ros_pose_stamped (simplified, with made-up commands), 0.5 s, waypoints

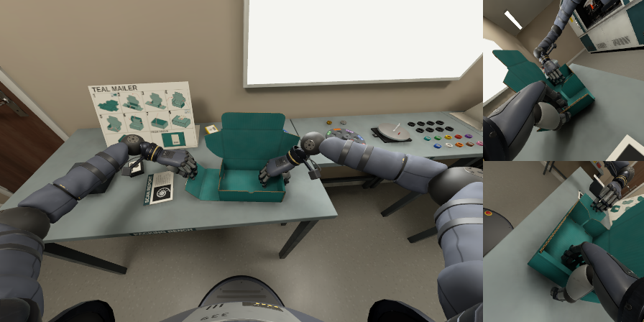R 493 -133 870, 1 -6 -100, -2 100 -6, 63, tips 15 8 124, 22 87 126, 4 85 125, -12 86 121, -27 88 109. L 501 193 908, -5 -43 -90, 11 90 -43, 0, tips 16 -39 124, 21 -52 125, 4 -51 125, -13 -49 123, -28 -49 109. Base. Head 0 48. Camera 126 1 1410, 67 0 -74, 0 -100 0
right_pose: {position: {x: 0.4926, y: -0.1328, z: 0.8699}, orientation: {x: -0.009, y: 0.999, z: -0.032, w: 0.005}}
right_gripper: {position: 0.0629}
right_thumb: {thumb_x: 0.0150, thumb_y: 0.0080, thumb_z: 0.1240}
right_index: {index_x: 0.0215, index_y: 0.0866, index_z: 0.1255}
right_middle: {middle_x: 0.0038, middle_y: 0.0853, middle_z: 0.1254}
right_ring: {ring_x: -0.0124, ring_y: 0.0858, ring_z: 0.1214}
right_little: {little_x: -0.0274, little_y: 0.0883, little_z: 0.1090}
left_pose: {position: {x: 0.5008, y: 0.1935, z: 0.9085}, orientation: {x: -0.057, y: -0.974, z: 0.220, w: 0.013}}
left_gripper: {position: 0.0000}
left_thumb: {thumb_x: 0.0156, thumb_y: -0.0385, thumb_z: 0.1238}
left_index: {index_x: 0.0210, index_y: -0.0518, index_z: 0.1251}
left_middle: {middle_x: 0.0036, middle_y: -0.0510, middle_z: 0.1253}
left_ring: {ring_x: -0.0129, ring_y: -0.0493, ring_z: 0.1229}
left_little: {little_x: -0.0282, little_y: -0.0494, little_z: 0.1094}
base: {forward: 0.0000, left: 0.0000, turn_left: 0.000}
head: {pan: -0.002, tilt: 0.836}

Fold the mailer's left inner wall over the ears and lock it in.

right_pose: {position: {x: 0.4907, y: -0.1385, z: 0.8558}, orientation: {x: -0.013, y: 0.999, z: -0.052, w: 0.000}}
right_gripper: {position: 0.0615}
right_thumb: {thumb_x: 0.0150, thumb_y: 0.0082, thumb_z: 0.1240}
right_index: {index_x: 0.0206, index_y: 0.0755, index_z: 0.1244}
right_middle: {middle_x: 0.0038, middle_y: 0.0931, middle_z: 0.1264}
right_ring: {ring_x: -0.0124, ring_y: 0.0864, ring_z: 0.1214}
right_little: {little_x: -0.0271, little_y: 0.0881, little_z: 0.1090}
left_pose: {position: {x: 0.5013, y: 0.1638, z: 0.9367}, orientation: {x: -0.061, y: -0.997, z: 0.049, w: 0.004}}
left_gripper: {position: 0.0004}
left_thumb: {thumb_x: 0.0193, thumb_y: -0.0702, thumb_z: 0.1074}
left_index: {index_x: 0.0190, index_y: -0.0338, index_z: 0.1171}
left_middle: {middle_x: 0.0046, middle_y: -0.0400, middle_z: 0.1203}
left_ring: {ring_x: -0.0117, ring_y: -0.0430, ring_z: 0.1195}
left_little: {little_x: -0.0280, little_y: -0.0491, little_z: 0.1093}
